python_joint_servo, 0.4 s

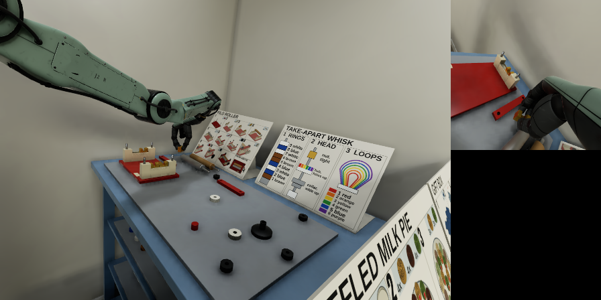R joints -19 63 38 38 -103 -88, 694 334 98, 0 0 -100, -42 91 0, 9, tips 20 40 148, 30 67 150, 8 69 150, -13 52 67. Torso joints 615. Base. Camera 123 -541 370, 68 69 -25, 73 -68 13
arm.servo_j([-0.325, 1.097, 0.669, 0.663, -1.790, -1.533])
arm.gripper.move(0.009)
arm.move_thumb(0.020, 0.040, 0.148)
arm.move_index(0.030, 0.067, 0.150)
arm.move_middle(0.008, 0.069, 0.150)
arm.move_ring(-0.013, 0.052, 0.067)
torso.move(0.615)
base.move(0.000, 0.000, 0.000)

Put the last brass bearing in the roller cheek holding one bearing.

arm.servo_j([-0.324, 1.093, 0.659, 0.661, -1.781, -1.541])
arm.gripper.move(0.000)
arm.move_thumb(0.022, 0.058, 0.142)
arm.move_index(0.029, 0.057, 0.146)
arm.move_middle(0.007, 0.060, 0.146)
arm.move_ring(-0.013, 0.052, 0.068)
torso.move(0.653)
